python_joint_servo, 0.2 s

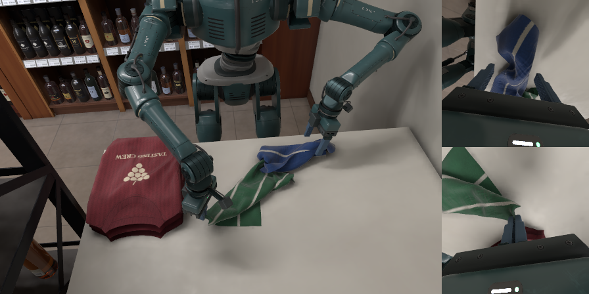R joints 82 15 -103 52 -89 75 -26, 594 -143 880, 0 -5 -100, 89 -45 2, 3. L joints 47 71 -77 126 -114 61 155, 333 234 858, 10 -24 -97, 98 17 6, 85. Torso joints 444. Base. Camera 1081 -65 1678, -68 -1 -73, 5 100 -6
right.servo_j([1.434, 0.261, -1.801, 0.899, -1.550, 1.307, -0.452])
right.gripper.move(0.003)
left.servo_j([0.823, 1.239, -1.344, 2.198, -1.996, 1.067, 2.705])
left.gripper.move(0.085)
torso.move(0.444)
base.move(0.000, 0.000, 0.000)

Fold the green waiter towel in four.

right.servo_j([1.431, 0.273, -1.787, 0.897, -1.534, 1.304, -0.464])
right.gripper.move(0.000)
left.servo_j([0.882, 1.244, -1.308, 2.237, -1.933, 1.184, 2.704])
